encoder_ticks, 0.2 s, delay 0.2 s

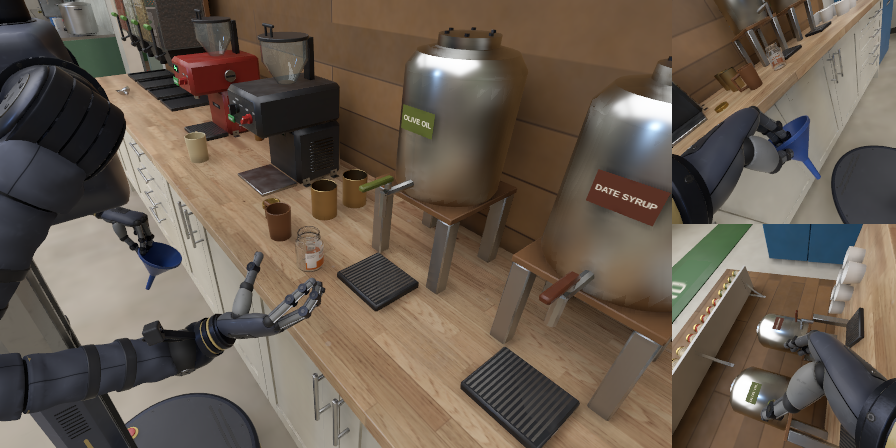R joints -49 12 1 113 39 61 83, 281 -330 1147, 77 24 58, 30 -95 -1, 96, tips 15 -12 123, 21 105 125, 4 107 125, -13 107 122, -28 104 103. L joints 24 77 -121 117 -96 -42 144, 136 231 912, 7 -34 -94, -80 54 -25, 0, tips 15 -39 124, 24 -52 125, 6 -51 125, -10 -43 56, -22 -42 51. Torso joints 904. Camera 67 -764 1557, 49 67 -55, 81 -59 0
1489,2181,2056,3335,2497,2742,2994,96,15,-12,123,21,105,125,4,107,125,-13,107,122,-28,104,103,2319,2920,672,3383,957,1567,3682,0,15,-39,124,24,-52,125,6,-51,125,-10,-43,56,-22,-42,51,904

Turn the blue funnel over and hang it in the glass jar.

1582,2200,1973,3279,2480,2610,2847,96,15,-12,123,21,106,124,4,107,125,-13,107,122,-28,105,102,2413,2936,724,3476,954,1714,3663,0,20,-71,107,21,-39,119,4,-33,114,-10,-44,55,-21,-41,51,904
